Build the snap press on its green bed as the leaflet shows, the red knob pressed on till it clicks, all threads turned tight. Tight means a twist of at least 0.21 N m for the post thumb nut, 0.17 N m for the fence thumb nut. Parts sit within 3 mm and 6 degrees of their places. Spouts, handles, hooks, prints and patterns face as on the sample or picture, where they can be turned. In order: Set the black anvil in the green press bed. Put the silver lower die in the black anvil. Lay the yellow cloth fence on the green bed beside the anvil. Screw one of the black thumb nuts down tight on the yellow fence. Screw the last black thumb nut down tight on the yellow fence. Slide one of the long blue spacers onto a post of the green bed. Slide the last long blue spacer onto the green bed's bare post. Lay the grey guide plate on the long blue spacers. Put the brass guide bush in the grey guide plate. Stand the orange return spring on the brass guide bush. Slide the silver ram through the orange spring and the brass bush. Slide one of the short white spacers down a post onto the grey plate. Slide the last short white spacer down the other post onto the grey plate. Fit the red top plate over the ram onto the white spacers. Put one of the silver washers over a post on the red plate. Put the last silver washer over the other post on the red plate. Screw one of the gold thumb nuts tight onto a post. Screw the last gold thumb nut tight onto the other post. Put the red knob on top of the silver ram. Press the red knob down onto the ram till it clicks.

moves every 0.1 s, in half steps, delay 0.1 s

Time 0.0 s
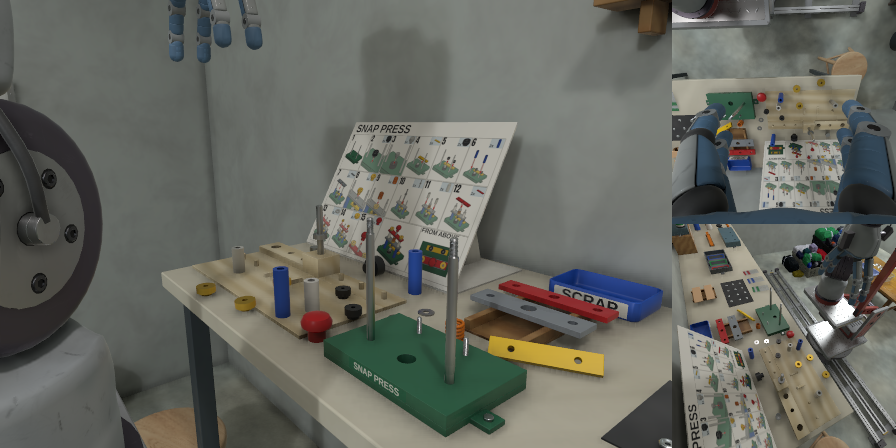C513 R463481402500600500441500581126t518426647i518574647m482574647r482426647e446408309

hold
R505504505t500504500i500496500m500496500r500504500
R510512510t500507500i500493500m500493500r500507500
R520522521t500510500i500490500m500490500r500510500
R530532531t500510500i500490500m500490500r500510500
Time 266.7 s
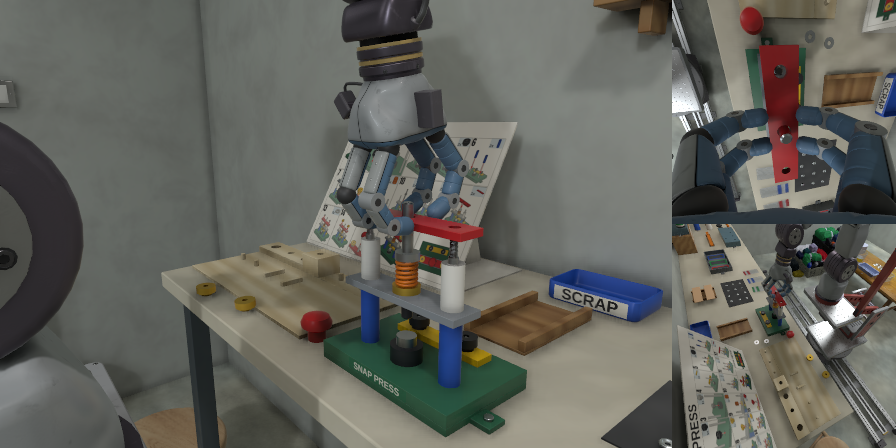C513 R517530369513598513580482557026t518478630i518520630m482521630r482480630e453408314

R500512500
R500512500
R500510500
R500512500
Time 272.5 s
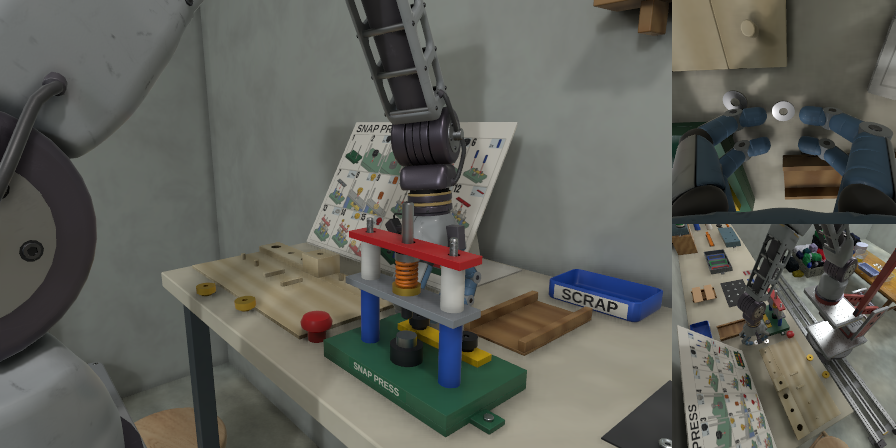C513 R534573406506599492581500558032t519475630i518524631m482524630r482476630e492437365

hold
R500502500
R500506500
R500506500
R500500500
hold
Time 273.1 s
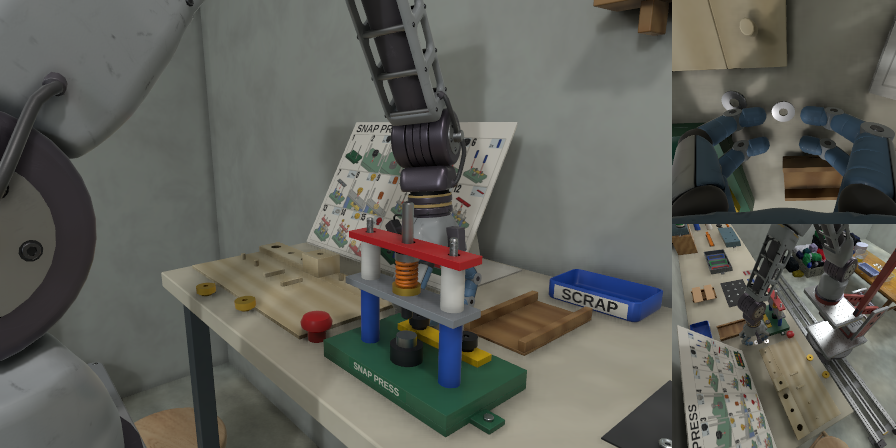C513 R534573406506600492581500558033t519475630i518524630m482524631r482476631e493437365

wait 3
R500500500
Rt500504500i500498500m500498500r500502500
Rt500507500i500495500m500495500r500505500
hold
Ri500495500m500495500r500505500
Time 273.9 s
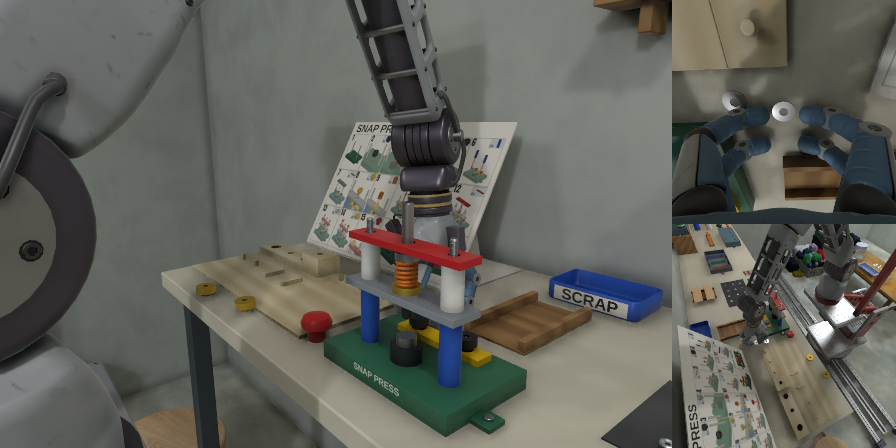C513 R534573406506600492581500558026t519480630i518522631m482522631r482478631e492437365

Ri500495500m500495500r500505500
Rt500501500i500495500m500495500r500505500
Rt500502500i500495500m500495500r500505500
Rt500500501i500498500m500495500r500505500
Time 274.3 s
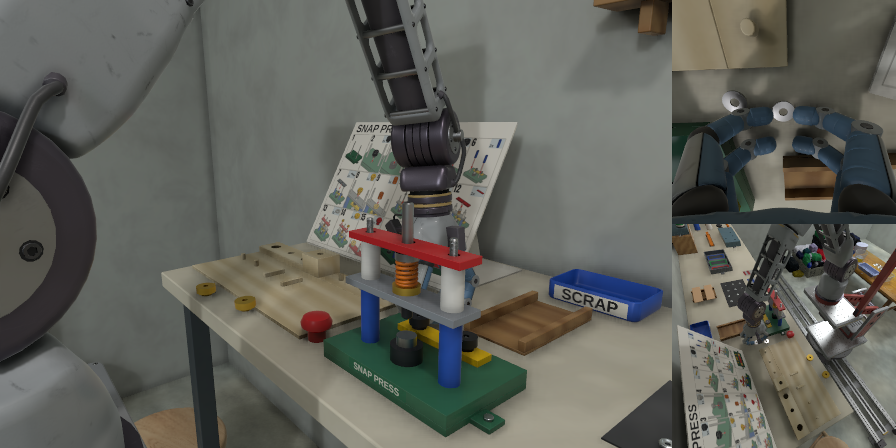C513 R534573406506599492581500558018t519482631i518517631m482516631r482484631e493437365

Rt500498500i500500499m500495500r500505500
R500502500m500495500r500505500
Rm500495500r500505500
Rm500495500r500505500
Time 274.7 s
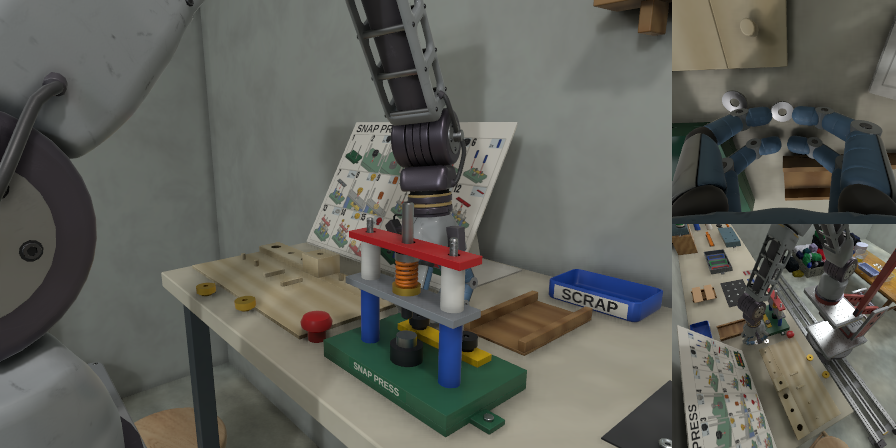C513 R534573406506600492581500558019t519481630i518516630m482510631r482490631e493437365

Ri500500501m500495500r500505500
Rt500504500i500498500m500498499r500502499
Rt500506499i500494498m500495497r500505497
R500502500t500506498m500495496
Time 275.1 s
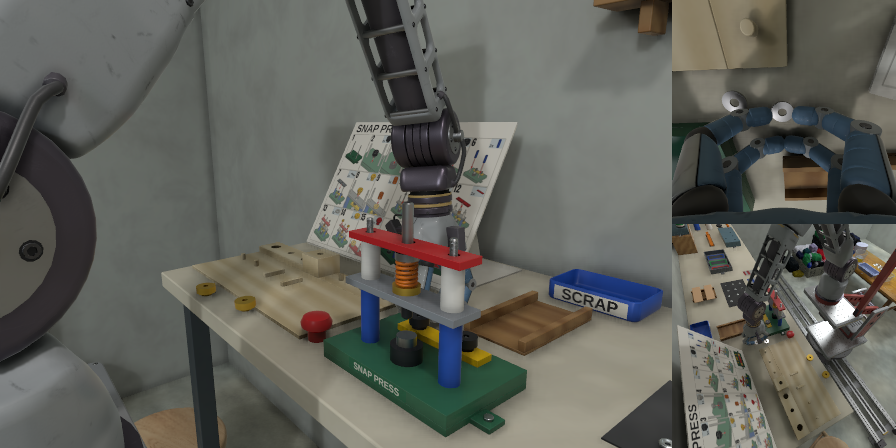C513 R534573406506600492581500558018t519482631i518516631m482507631r482493631e493437365

Ri500493497r500505497
Rt500505498
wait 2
R500492500
R500484500
R500468500
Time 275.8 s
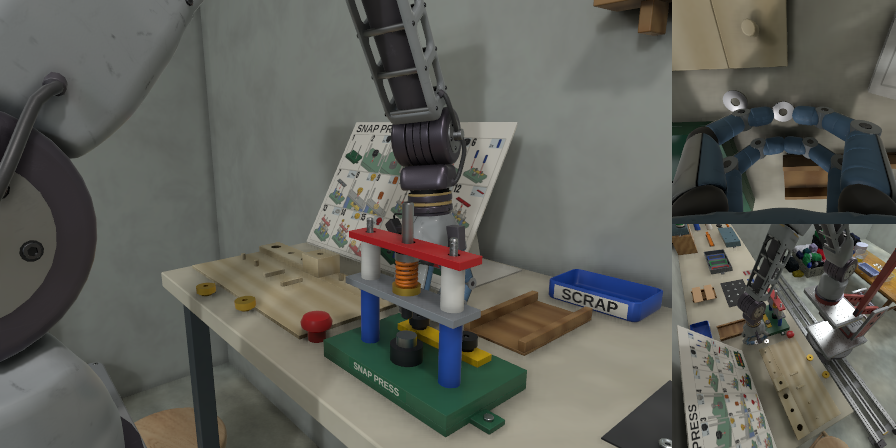C513 R534572406506600492581500558017t519483631i518516631m482506630r482494630e492437365

R502454498
R502436489
R504426479
R505420462
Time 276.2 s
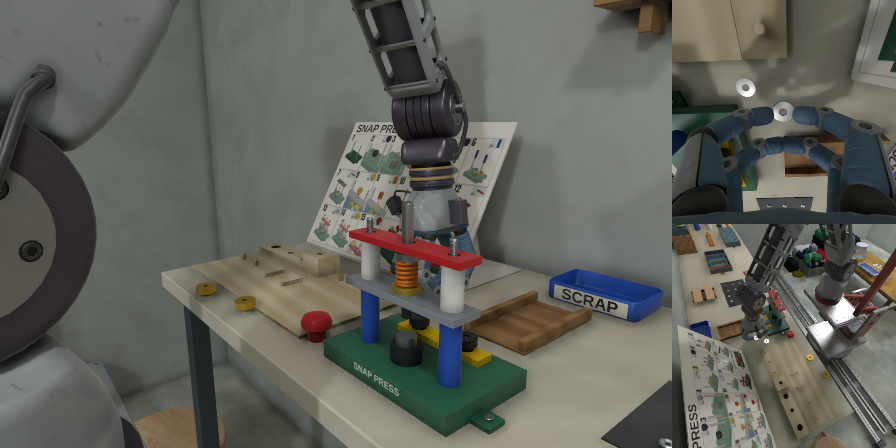C513 R534562405506600492581500558017t519483631i518516631m482506630r482494630e489432361

R510422445
R512428424
R516436411
R516440403
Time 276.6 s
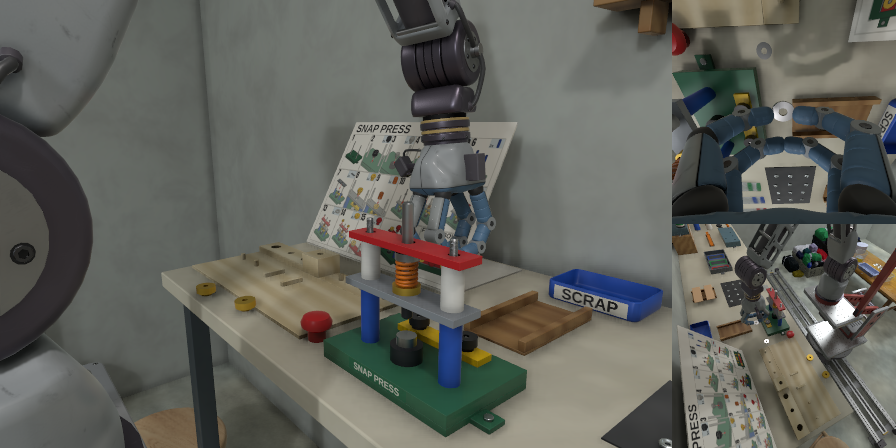C513 R536547393506600492581500558017t519483631i518516631m482506630r482494630e484423349

R518442401498498500500
R509442400
R502442402
R485446409
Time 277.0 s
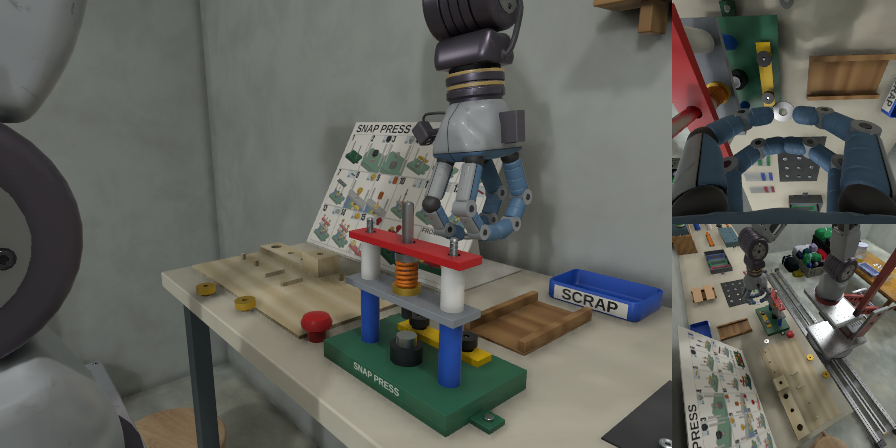C513 R538535373506600492581500559017t519483631i518516631m482506630r482494630e477415334

R474452419500498500500
R465462433
R465474444
R470494459
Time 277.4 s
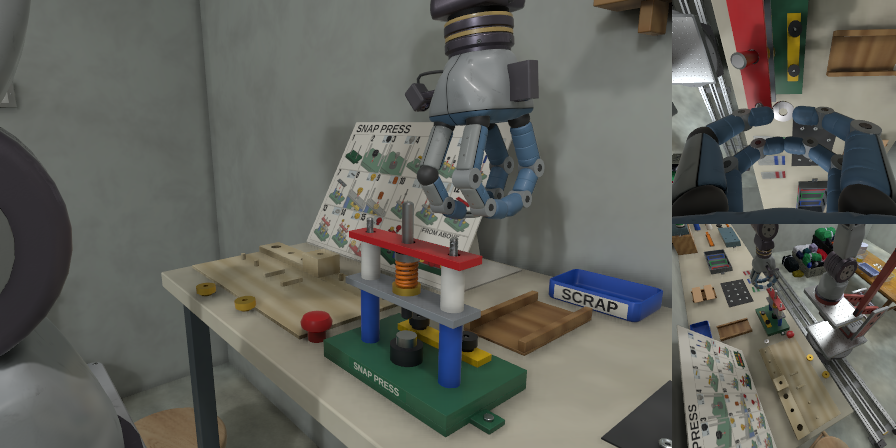C513 R533526358506600493580499560017t519483631i518516631m482506630r482494630e465410321

R478510470
R489518484
R495514493
R500510498
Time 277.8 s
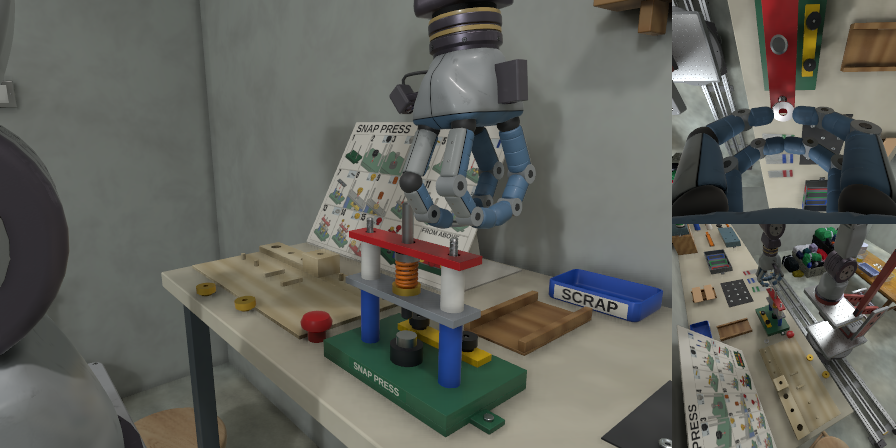C513 R529528352506600492580500560017t519483631i518516631m482506630r482494630e460409317

hold
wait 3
R500502500
R500504500500500502500
R500508500
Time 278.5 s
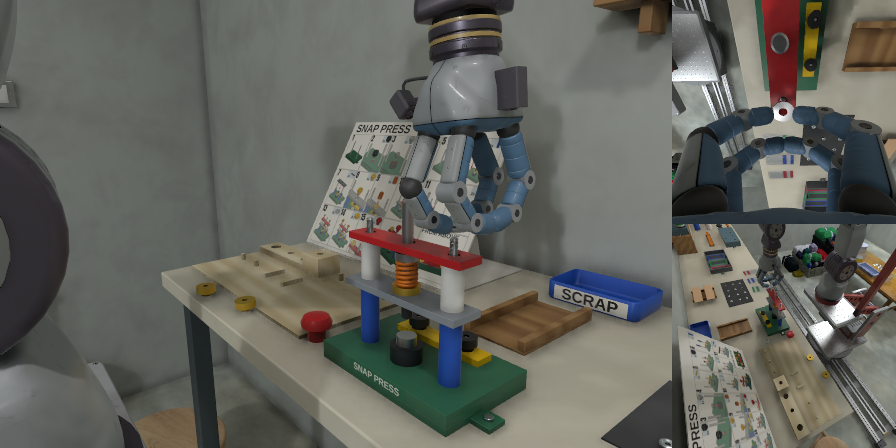C513 R529529352506600492580500560017t519483631i518516631m482506630r482494630e461409318

R500508502
R500510500
R500510500
R500512500
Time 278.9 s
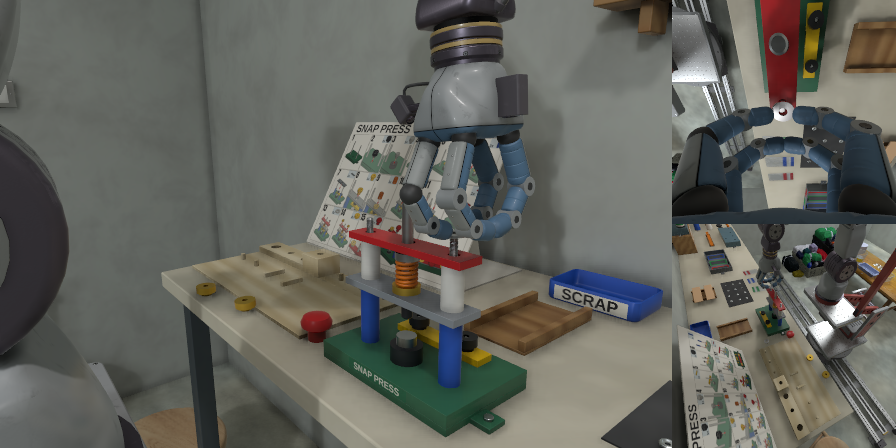C513 R529530352505600492580500560017t519483631i518516631m482506630r482494630e462409318

R500512500
R500512500
R500512500
R500514500
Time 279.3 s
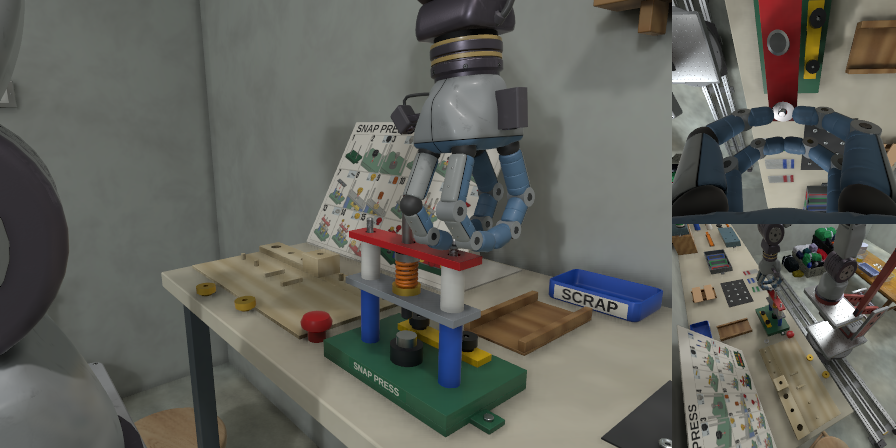C513 R529533352505600492580500560017t519483631i518516631m482506630r482494630e463410319

R500514500
R500512500
hold
R500500500
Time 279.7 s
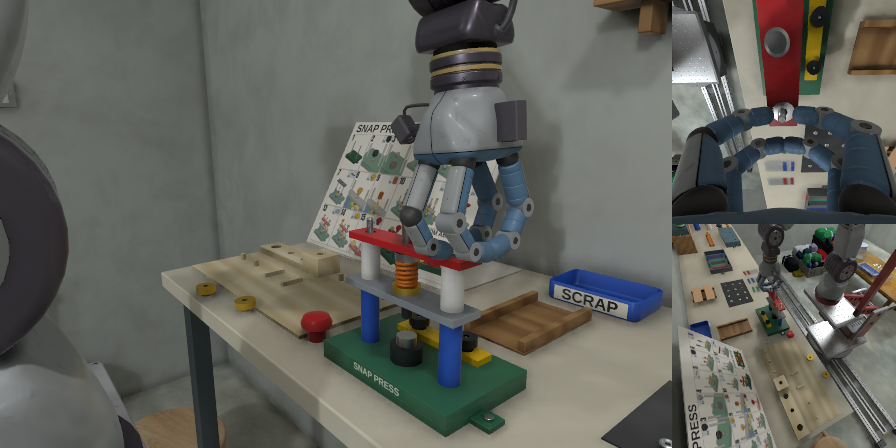C513 R529535352505600492580500560018t519483631i518516631m482506630r482494630e465410320

hold
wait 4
R500500500t500503499i500497499m500498499r500502499
R500498500t500500501i500499500m500499500r500501500
Rt500499500i500501500m500501500r500499500
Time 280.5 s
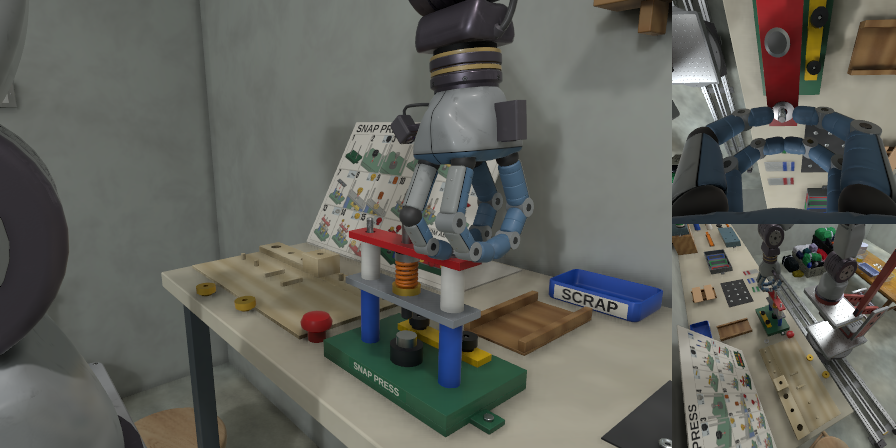C513 R529535352505600492580500560017t519483631i518517631m482506630r482494630e465410320

hold
Rt500498500i500502500m500502500r500498500
Rt500496500i500505500m500508500r500492500
Rt500494499i500508499m500513500r500487500
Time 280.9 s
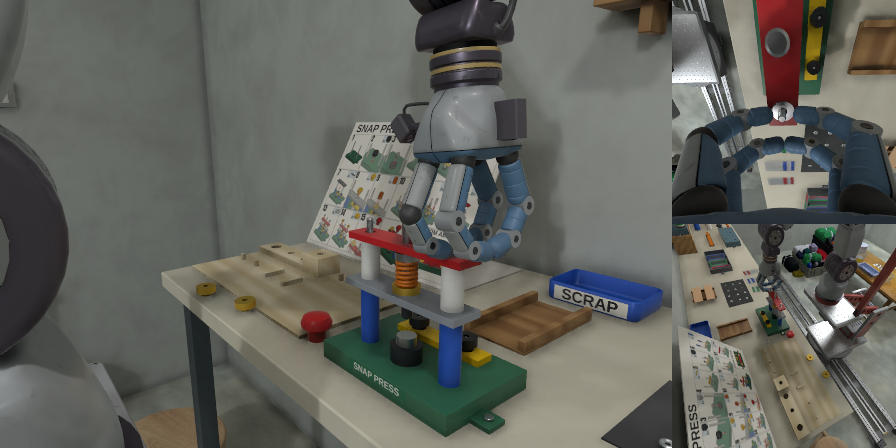C513 R529534352505600492580500560019t519482631i518517631m482508630r482492630e465410320

Rt500493500i500509500m500514500r500486500
Rt500497499i500505499
Ri500501500
Rt500501500
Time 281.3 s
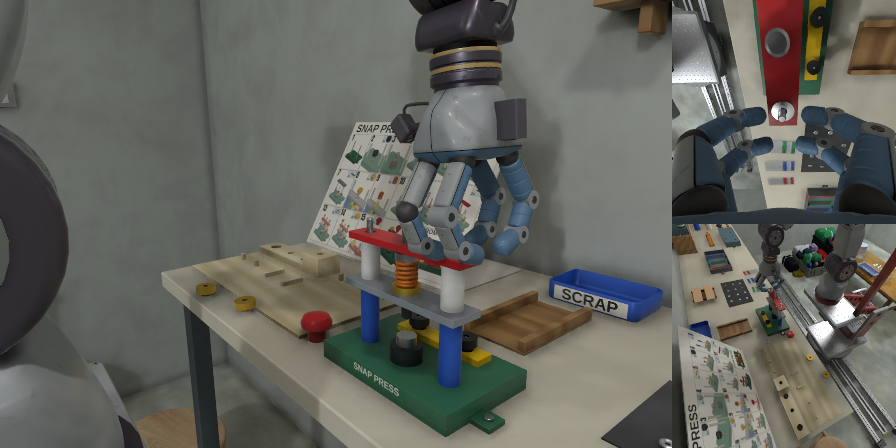C513 R529534352505600492580500560035t519475631i518526631m482521630r482479630e465410320

R500492500m500502500r500498500
R500478500i500499500
R500458508
R498442519498500498500
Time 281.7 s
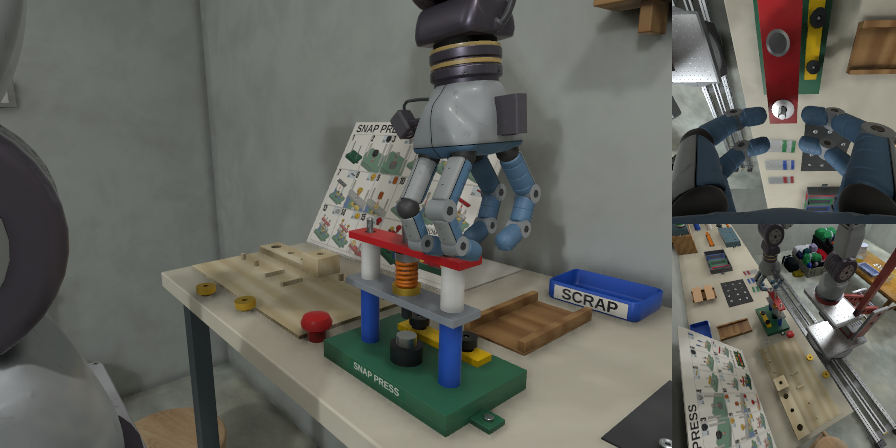C513 R529533352505600492580500560033t519476631i518525630m482524630r482476631e463410319

R495440538495500495500
R491452559490500492500
R487472582484500489500
R485494601477500484500
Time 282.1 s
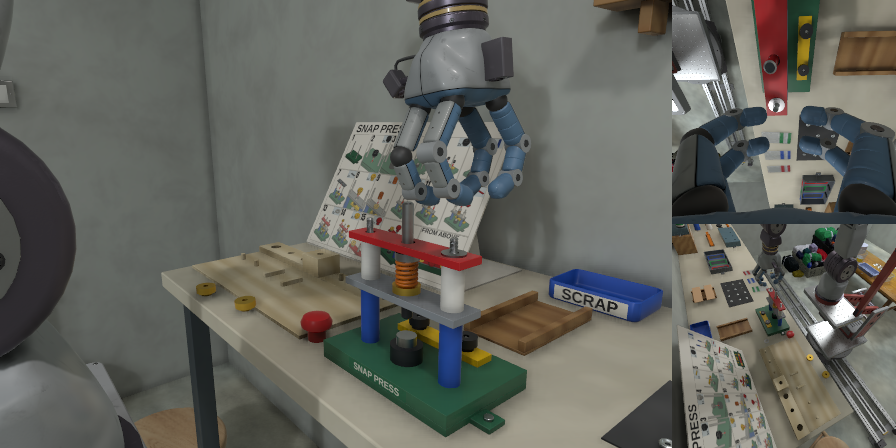C513 R529523357508599490580500560033t519476631i518525630m482524630r482475631e459409318

R482514609474500481500
R483526611474500481500
R484538609474500481500
R485552605473500479500
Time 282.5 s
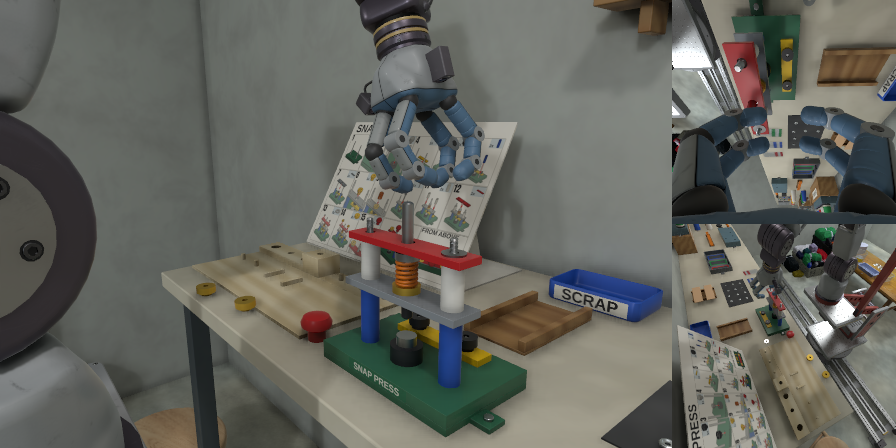C513 R525523380520594472580501560033t519476631i518525630m482524630r482475631e465412333

R485568590476500480500
R488584574478500482500
R492596554481500485500
R497606535488500490500
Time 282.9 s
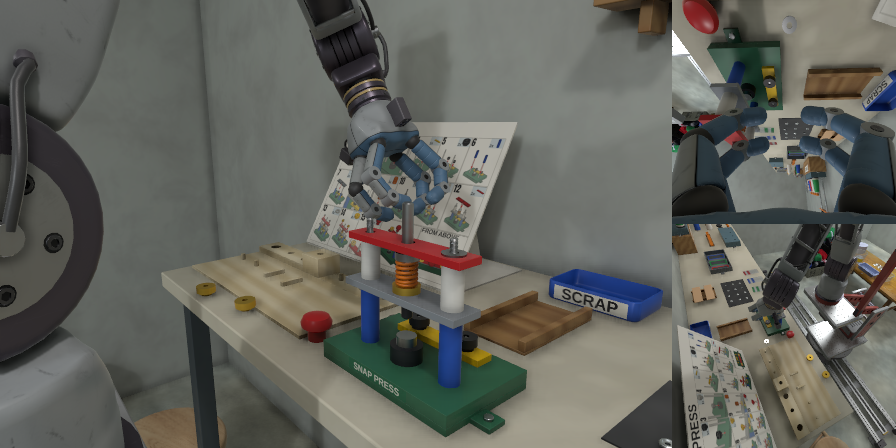C513 R523535398532584456580500560033t519476631i518525630m482524630r482475631e470423358

R499600516495500495500
R499588504
R498564500
R500544500
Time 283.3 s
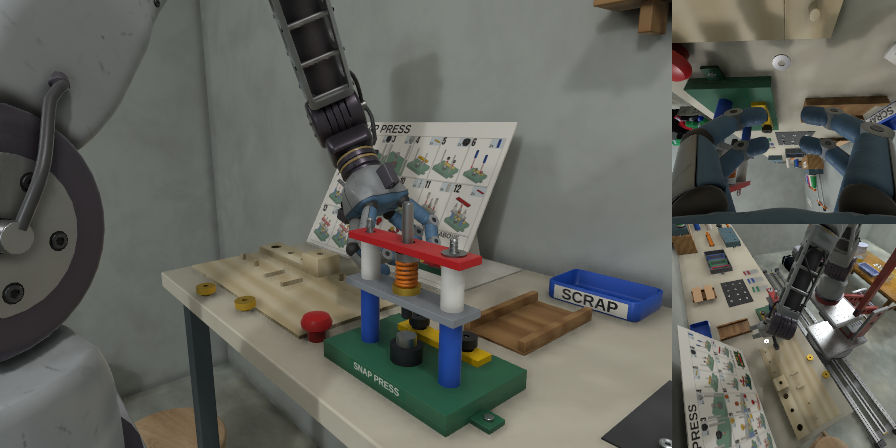C513 R522555402536579451580500559033t519476631i518525630m482524630r482475631e475435374

R500524500
R500510500500500500500
hold
hold
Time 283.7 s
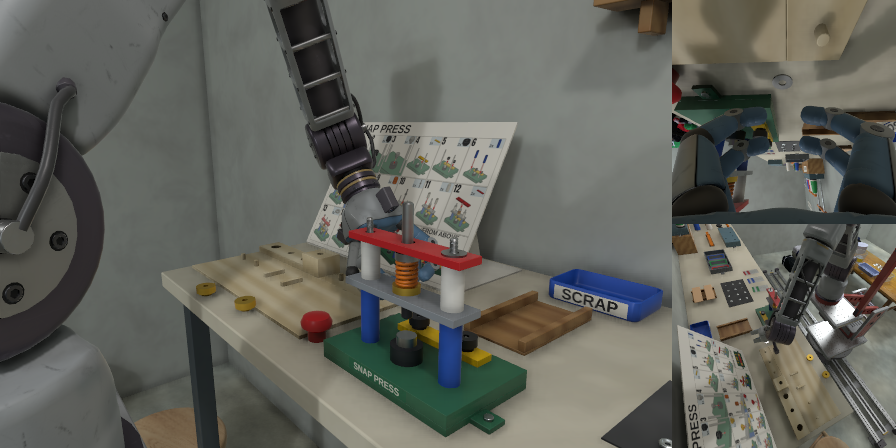C513 R522561402536580451580500560033t519476631i518525630m482524630r482475631e476438377

hold
hold
R500510500
R500522500
R500534500
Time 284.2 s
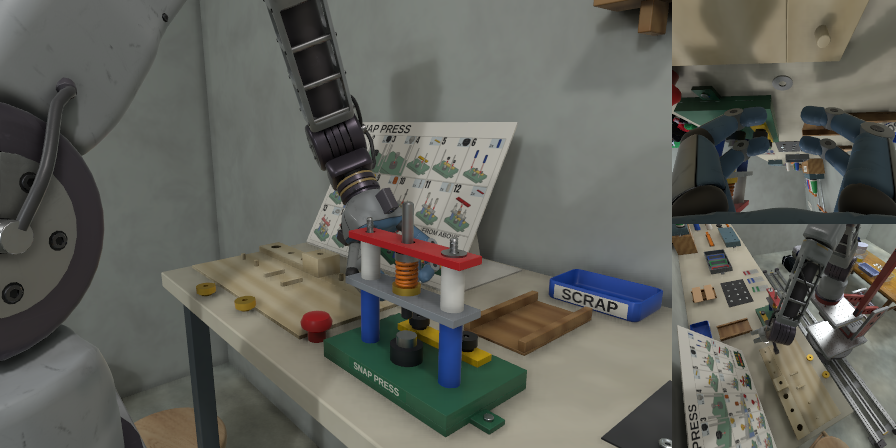C513 R522562402536580451580500559033t519476631i518525630m482524630r482475631e476438377

R500536500
R500530500
R500520500
hold
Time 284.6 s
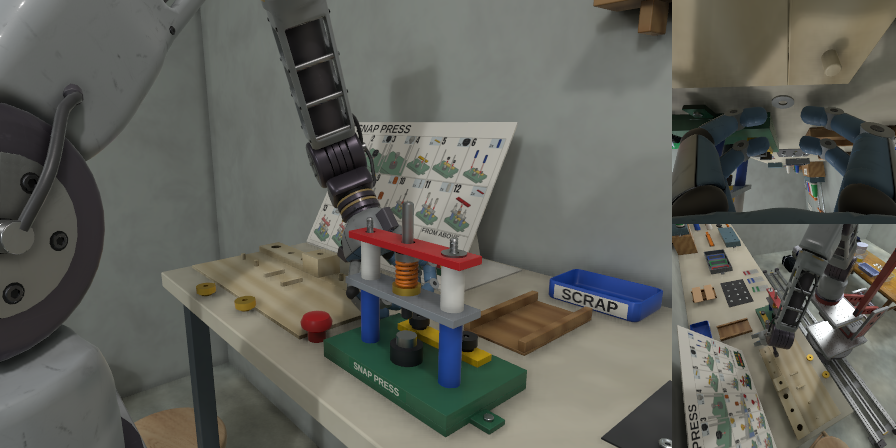C513 R522569402536580451580500559033t519476631i518525630m482524630r482475631e477442381

hold
R500500500
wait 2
R500502500
R500506500
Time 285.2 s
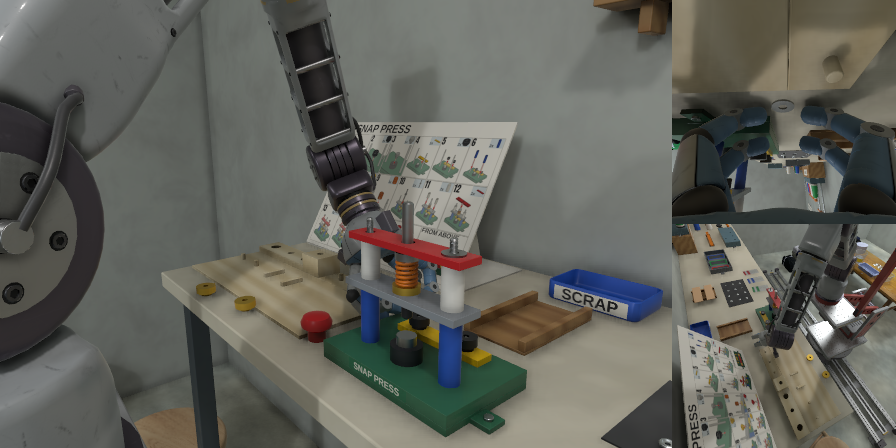C513 R522569402536580451580500559033t519476631i518525630m482524630r482475631e478443381

R500506500
hold
Rt500499500
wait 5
Rt500502500i500499500m500499500r500501500
Rt500505500i500495500m500495500r500505500
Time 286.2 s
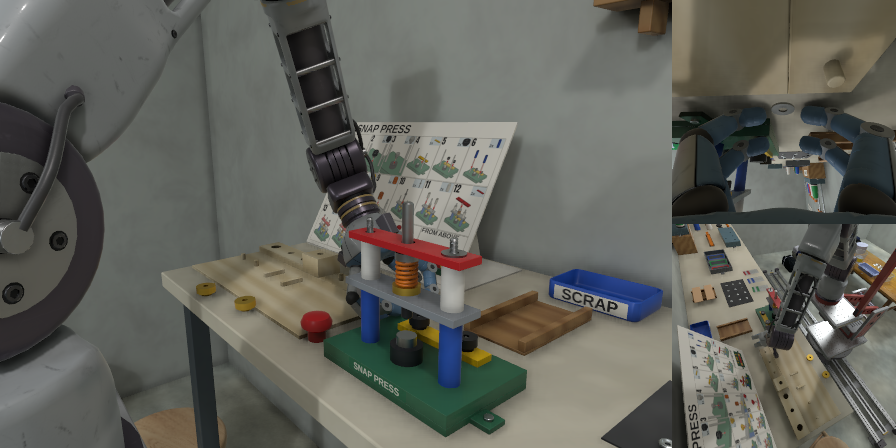C513 R522570402536580451580500559033t519475630i518525630m482524630r482475631e478443382

hold
Rt500504500i500495500m500495500r500505500
Ri500495500m500495500r500505500
Rt500502500i500495500m500495500r500505500
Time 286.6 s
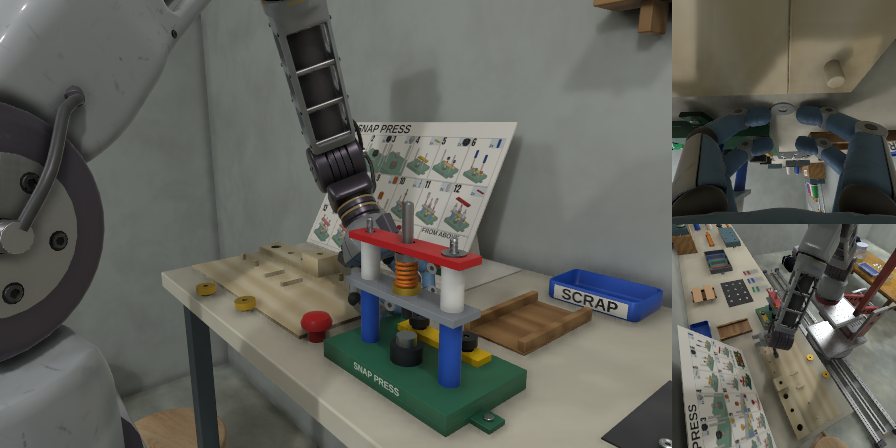C513 R522570402536580451580500559024t519480630i518520630m482520630r482480631e478443382

Rt500502500i500495500m500495500r500505500
Rt500503500i500495500m500495500r500505500
Rt500499500i500501500m500495500r500505500
R502502500i500500499m500495500r500505500
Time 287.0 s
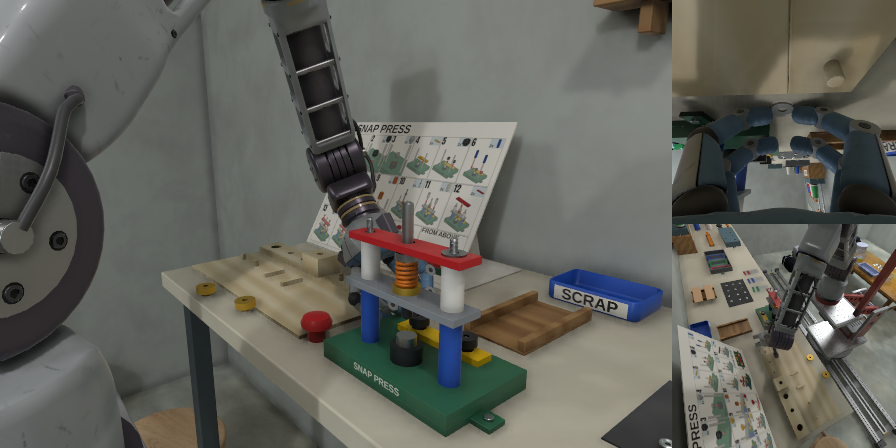C513 R522570402536580451580500559017t519482631i518515631m482513630r482487631e478443382

Rm500495500r500505500
R500500500m500495500r500505500
Rm500495500r500505500
R500500500t500502500i500499500m500499499r500501499
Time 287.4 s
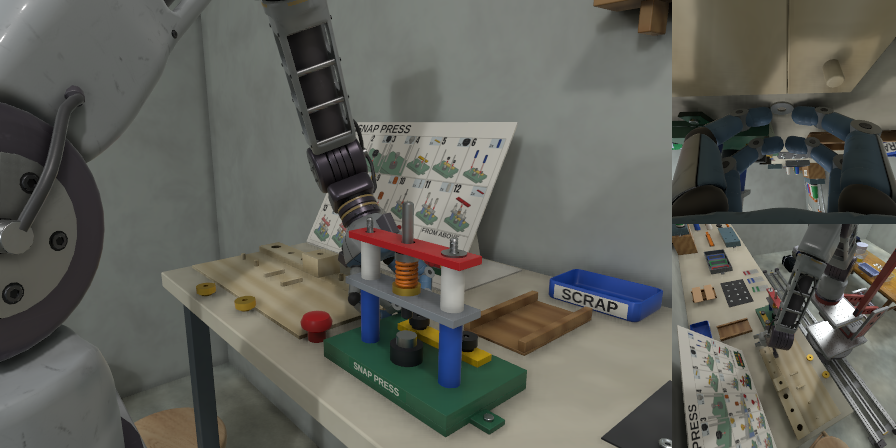C513 R522570402536580451580500559018t519481630i518516630m482508631r482492631e478443382

Rt500505499i500495499m500496498r500504498
Rt500506499i500494498m500495497r500505497
Rm500496498r500504498
hold
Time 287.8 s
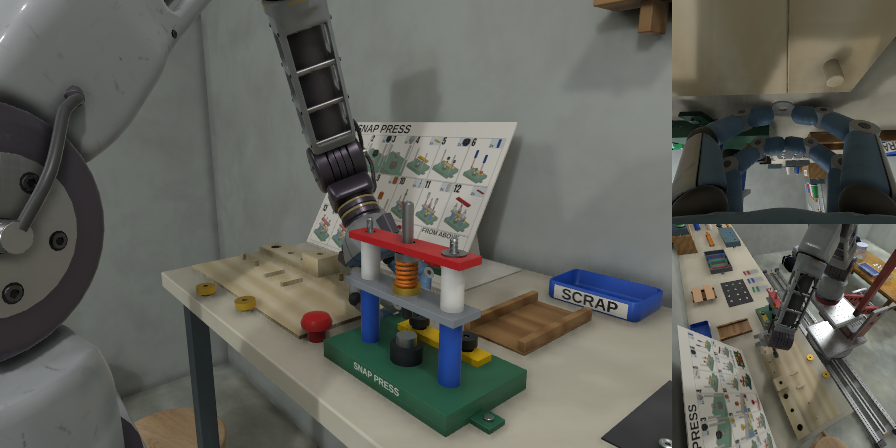C513 R522570402536580451580500559016t519483631i518515631m482506630r482494630e478443382

Ri500493497m500496498r500504498
Rt500505498
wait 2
R500492500
R500482500
R500466500t500504498i500494497
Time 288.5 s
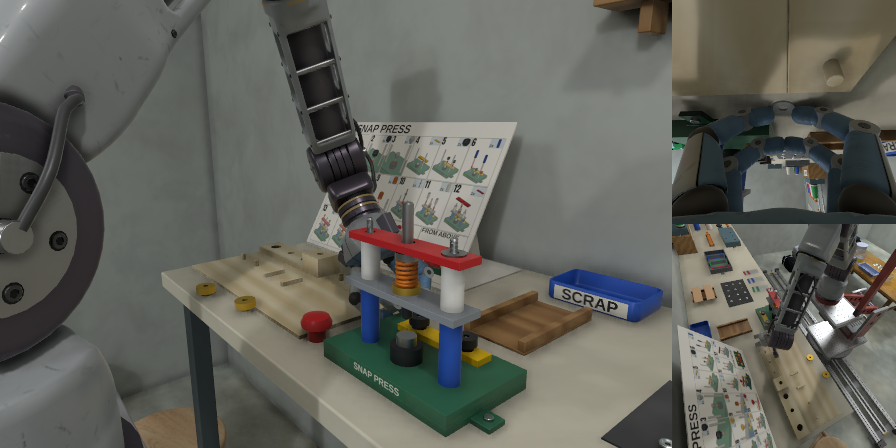C513 R522570402536580451580500560016t519483631i518516631m482506630r482494630e478443381

R500452500t500503498i500495498m500498499r500502499
R500432498
R499416494500502500500
R495400487500504500500
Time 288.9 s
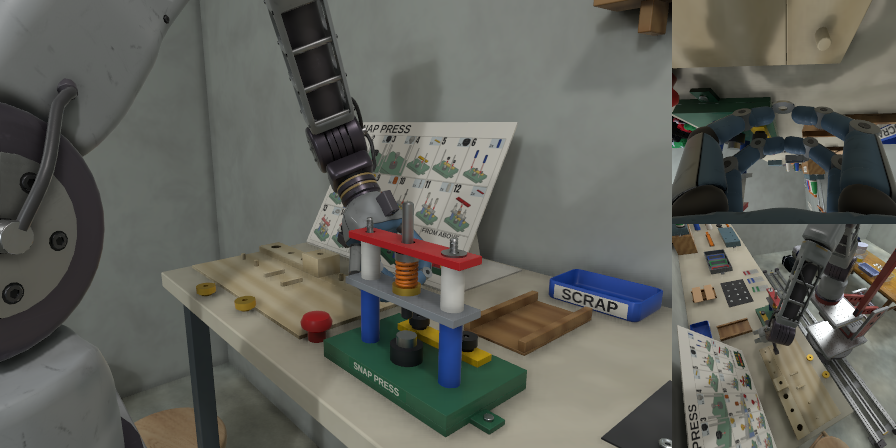C513 R522561402536580451580500560016t519483631i518516631m482506630r482494630e476438377

R490392478500506500500
R485396464498506500500
R480404451498506500500
R476420437498506500500
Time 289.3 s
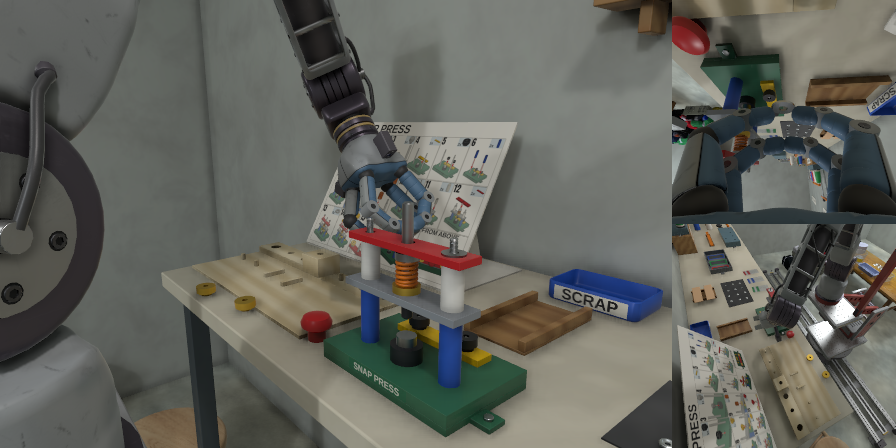C513 R521540398534580451582500557016t519484631i518516631m482506630r482494630e471427364

R472432430500506500500
R473450432
R474462438498504500500
R478482449
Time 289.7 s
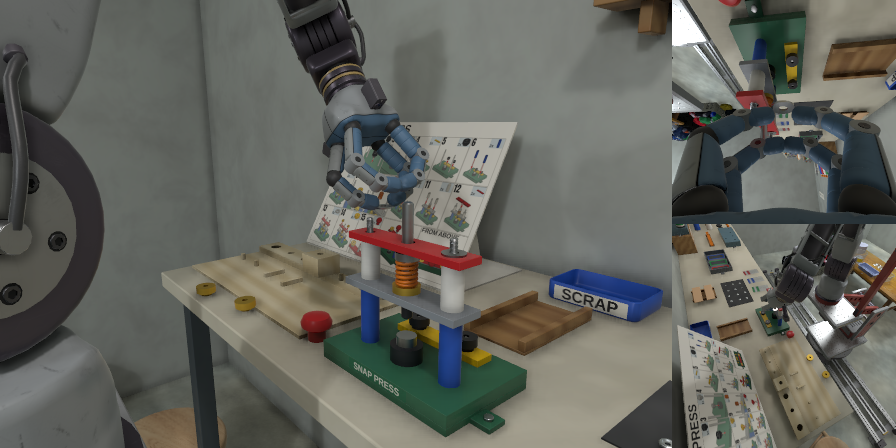C513 R516527386533580450584500554016t519484631i518516631m482506630r482494630e464417348

R484498460
R492510477
R496514489
R500510498
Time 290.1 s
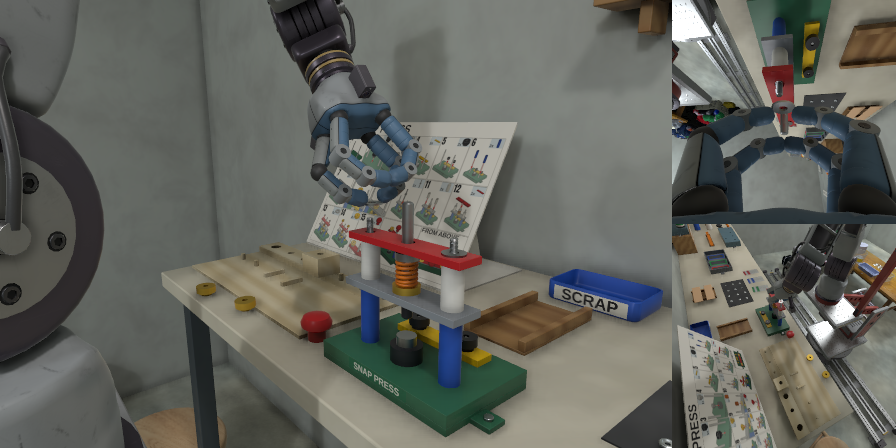C513 R512524376532579448585501553016t519484631i518516631m482506630r482494630e461414342

hold
hold
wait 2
R498502500502500500500
R498508498504500501500
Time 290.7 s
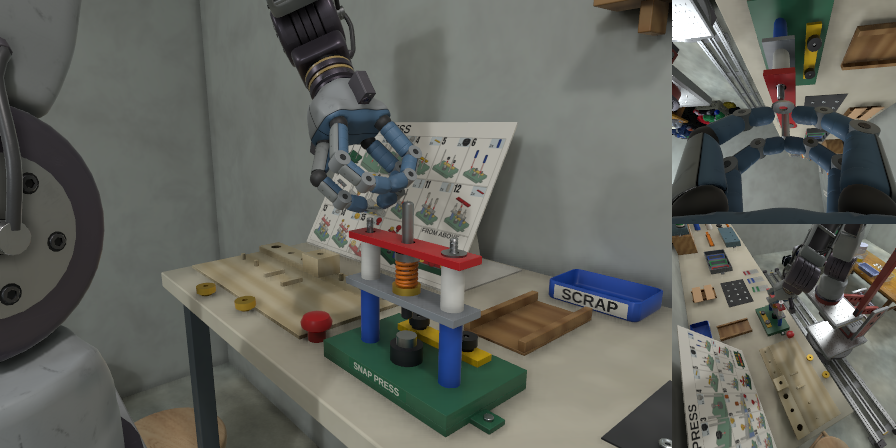C513 R512525376532579448585501553016t519484631i518516631m482506630r482494630e462414342

R498510498504500501500
R498512500
R498512502502500500500
R500514500
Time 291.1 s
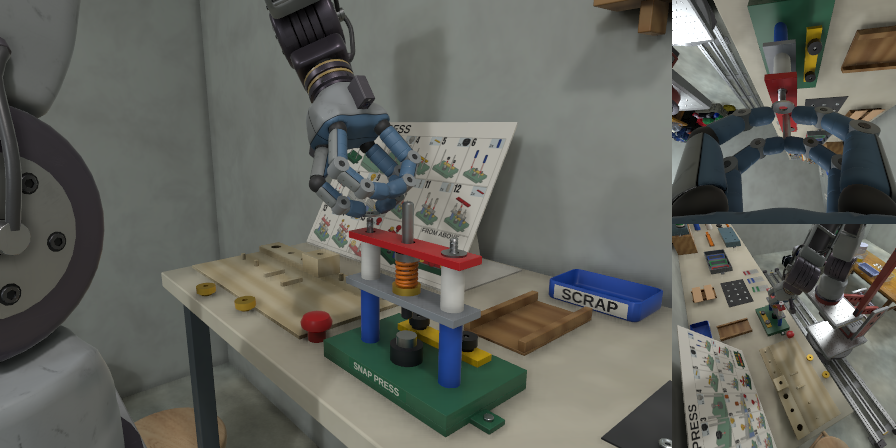C513 R511527376531581450585500553016t519484631i518516631m482506630r482494630e462414342

R500512498
R500512500
R500512500
R500514500
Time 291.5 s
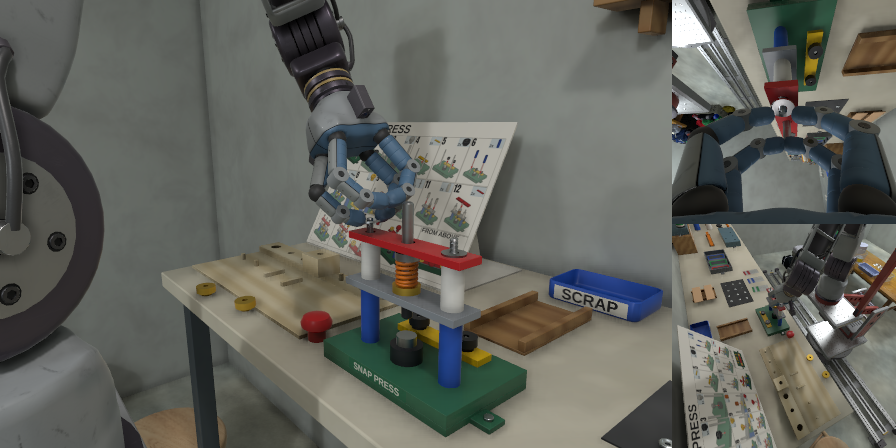C513 R511530376532581450585500553016t519484631i518515631m482506630r482494630e462415343

R500512500
R500510500
hold
R500500500
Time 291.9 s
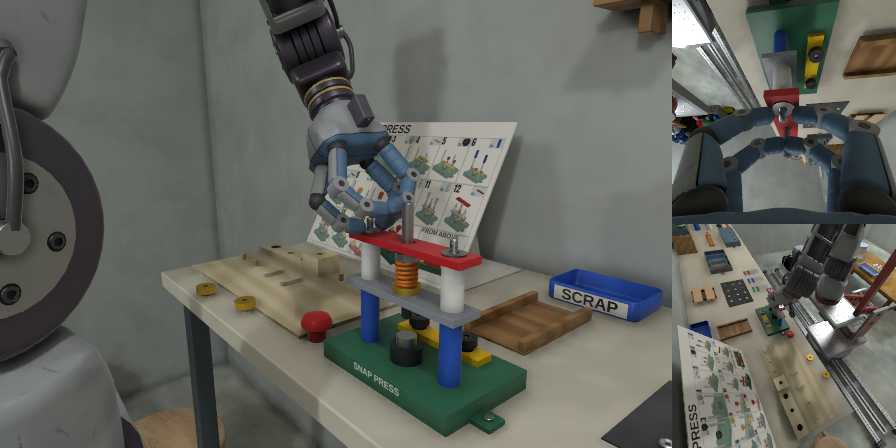C513 R511532376532581450585499553016t519484631i518516631m482506630r482494630e463415345

hold
hold
hold
hold
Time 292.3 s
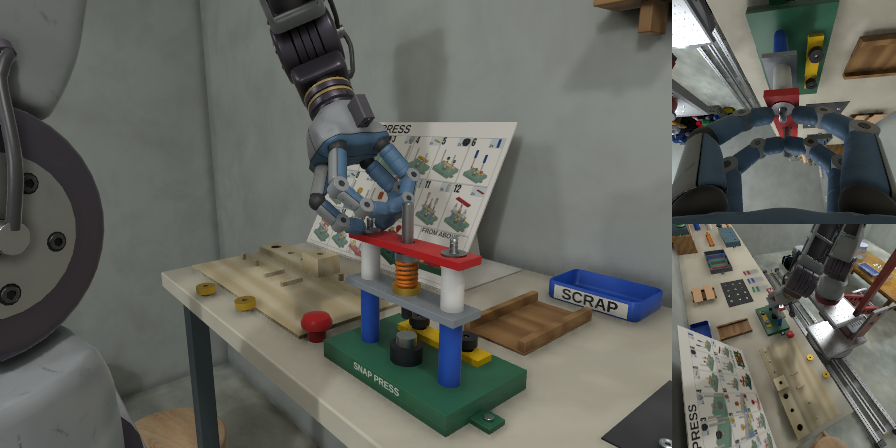C513 R511532376532581451585499553016t519484631i518516631m482506630r482494630e463415345

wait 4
Rt500501500i500497499m500499500r500501500
R500498500t500500499i500499500m500499500r500501500
Rt500499500i500501500m500501500r500499500
Rt500499500
Rt500498500i500502500m500501499r500499499
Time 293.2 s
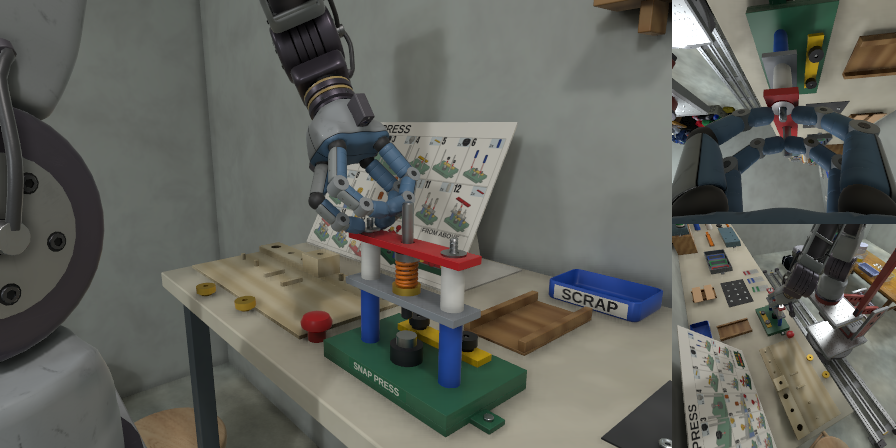C513 R511531376532581451585499553017t519483630i518516631m482507631r482493631e463415345

Rt500497500i500505500m500508500r500492500
Rt500494500i500507499m500513500r500487500
Rt500493500i500509499m500514500r500486500
Rt500496500i500506500m500510500r500490500
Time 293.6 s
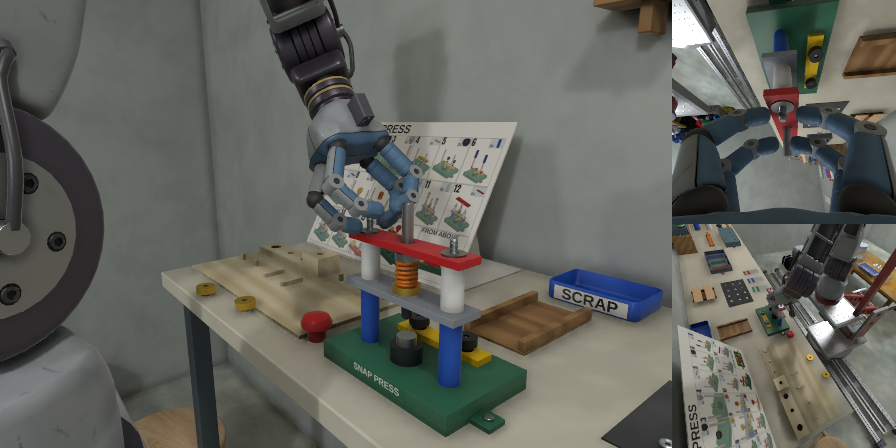C513 R511531376532581450585499553027t519478631i518521631m482516630r482484630e463415345

Rt500499500i500502500
Rt500501500i500499500
R500494500
R500482500
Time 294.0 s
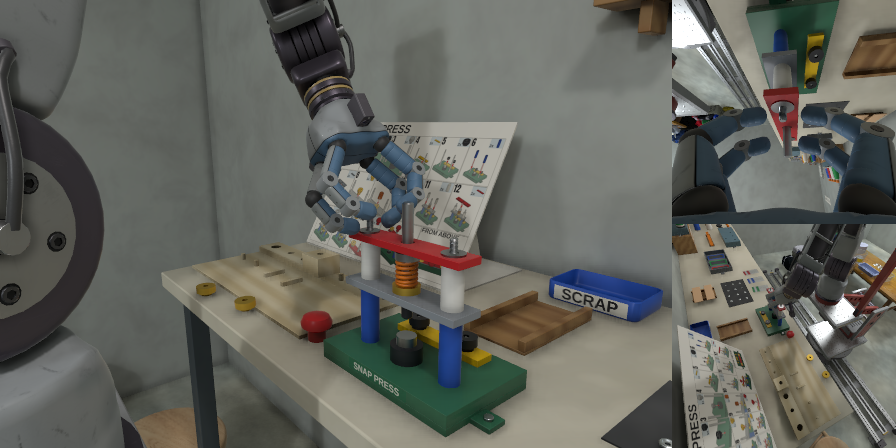C513 R511531376532581450585500553032t519476631i518525631m482523630r482477630e463415345

R500474500
R500476500
R500484500
hold
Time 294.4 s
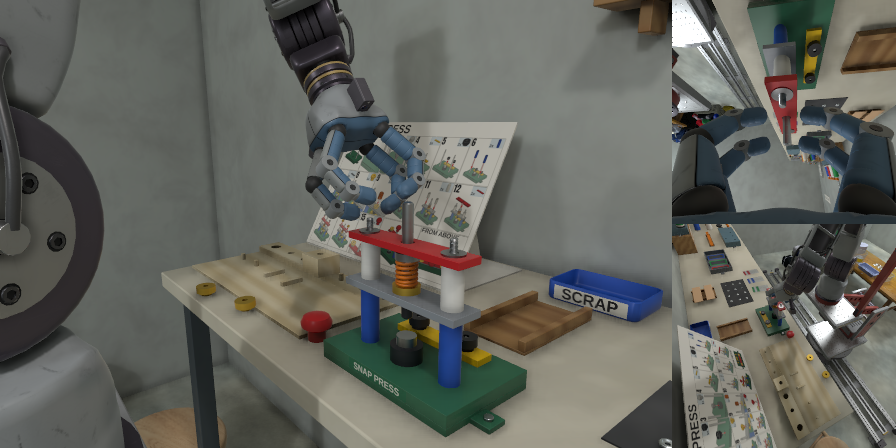C513 R511527376532581451585499553032t519476631i518524631m482523630r482476630e462414342

hold
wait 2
Rt500494506i500505506m500506506r500494506
Rt500481514i500521515m500521515r500479515
Rt500464516i500538516m500539516r500461516
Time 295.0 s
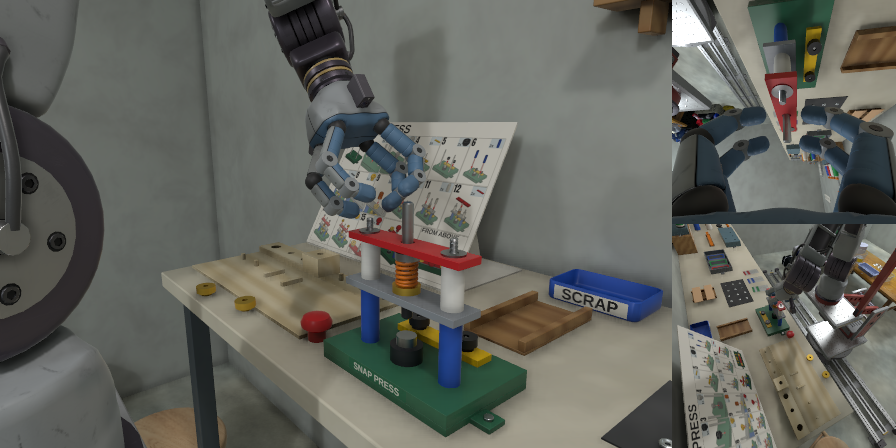C513 R511526376532581450585499553038t519473634i518527634m482527634r482473634e461414342

Rt500463510i500542509m500542509r500458509
Rt500470502i500529502m500530502r500471502
Rt500484499i500514499r500486499
Ri500504499
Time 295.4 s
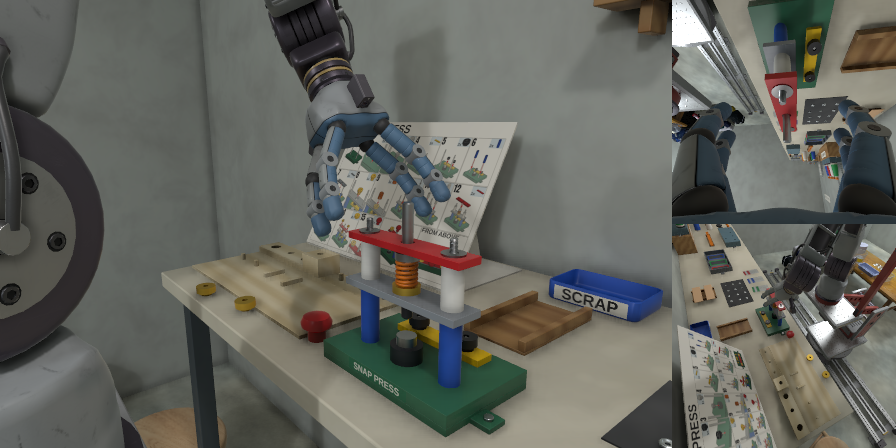C513 R511527376532581450585499553126t519430648i518572647m482572647r482428647e461414342

hold
R500498500t500503500i500498500m500498500r500502500
R500488500t500507500i500495500m500494500r500506500
R498476502t500509500i500492500m500491500r500508500
R495462505500498500500t500510499i500490499m500490499r500510499
